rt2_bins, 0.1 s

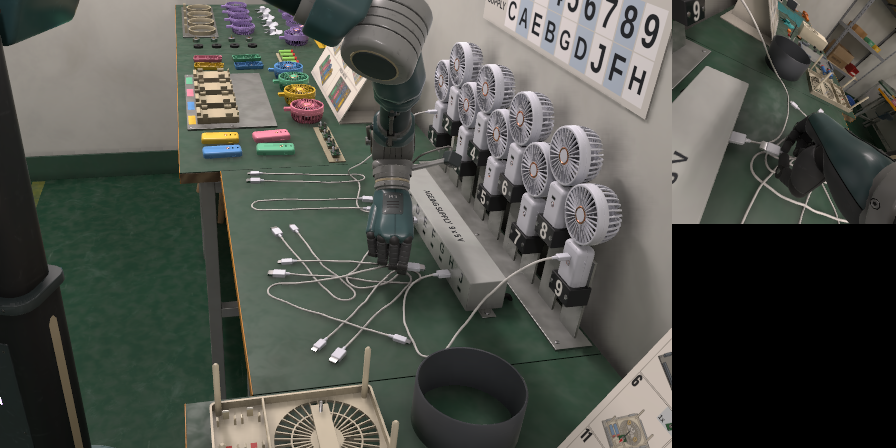R 219 -523 825, -3 -9 -100, -99 -13 4, 0, tips 17 39 106, 19 54 108, 7 44 70, -10 41 62, -21 40 56. Base. Camera -738 -602 1470, 85 17 -51, 22 -97 4

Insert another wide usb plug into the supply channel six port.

0 143 129 127 124 129 138 255 128 128 128 128 128 128 128 128 128 128 128 128 128 128 128 128 128 128
